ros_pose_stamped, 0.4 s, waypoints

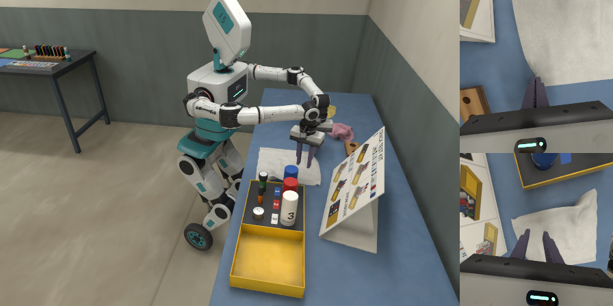R 569 -200 84, 1 7 -100, -100 8 0, 35. L 564 2 21, 3 -8 -100, -95 -31 0, 2. Base. Camera 813 -1298 888, -40 72 -57, 88 48 -1
right_pose: {position: {x: 0.5693, y: -0.1997, z: 0.0837}, orientation: {x: -0.678, y: 0.734, z: 0.023, w: 0.028}}
right_gripper: {position: 0.0352}
left_pose: {position: {x: 0.5639, y: 0.0024, z: 0.0211}, orientation: {x: 0.807, y: -0.589, z: 0.035, w: 0.026}}
left_gripper: {position: 0.0021}
base: {forward: 0.0000, left: 0.0000, turn_left: 0.000}

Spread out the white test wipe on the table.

right_pose: {position: {x: 0.5361, y: -0.1907, z: 0.0966}, orientation: {x: -0.602, y: 0.798, z: 0.022, w: 0.028}}
left_pose: {position: {x: 0.5639, y: 0.0025, z: 0.0208}, orientation: {x: 0.807, y: -0.588, z: 0.035, w: 0.026}}
left_gripper: {position: 0.0023}
